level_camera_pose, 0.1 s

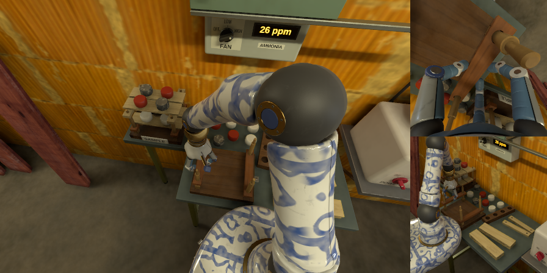R -23 653 339, 1 100 0, -99 1 16, 36, tips 0 -29 146, 20 14 145, -20 14 145. Base. Head 18 55. Camera 1556, 0 82 57, 100 0 0
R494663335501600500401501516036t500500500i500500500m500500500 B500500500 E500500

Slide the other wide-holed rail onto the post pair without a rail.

R494670335501600500401501516021t500506498i498496499m502496499
